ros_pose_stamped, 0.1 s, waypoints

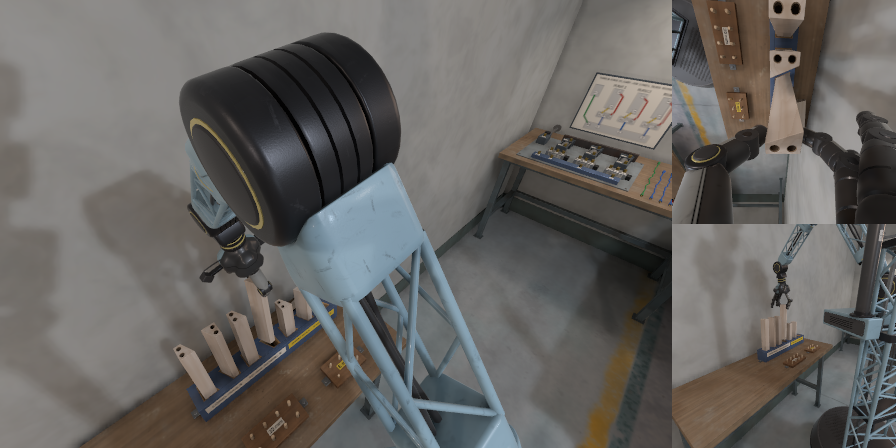R 586 336 369, 12 -13 -98, 81 58 2, 37, tips 0 -33 175, 30 102 174, 0 28 178, -30 99 175. Base. Camera 25 193 1020, 76 -10 -64, -13 -99 0
pose: {position: {x: 0.5856, y: 0.3363, z: 0.3685}, orientation: {x: 0.456, y: 0.886, z: -0.030, w: 0.084}}
gripper: {position: 0.0371}
thumb: {thumb_x: 0.0000, thumb_y: -0.0325, thumb_z: 0.1753}
index: {index_x: 0.0303, index_y: 0.1018, index_z: 0.1737}
middle: {middle_x: 0.0000, middle_y: 0.0279, middle_z: 0.1779}
ring: {ring_x: -0.0303, ring_y: 0.0991, ring_z: 0.1751}
base: {forward: 0.0000, left: 0.0000, turn_left: 0.000}

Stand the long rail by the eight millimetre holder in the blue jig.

pose: {position: {x: 0.5856, y: 0.3368, z: 0.3650}, orientation: {x: 0.457, y: 0.885, z: -0.031, w: 0.088}}
gripper: {position: 0.0231}
thumb: {thumb_x: 0.0000, thumb_y: -0.0184, thumb_z: 0.1713}
index: {index_x: 0.0303, index_y: 0.1014, index_z: 0.1739}
middle: {middle_x: 0.0000, middle_y: 0.0071, middle_z: 0.1715}
ring: {ring_x: -0.0303, ring_y: 0.0989, ring_z: 0.1752}
base: {forward: 0.0001, left: 0.0000, turn_left: 0.000}
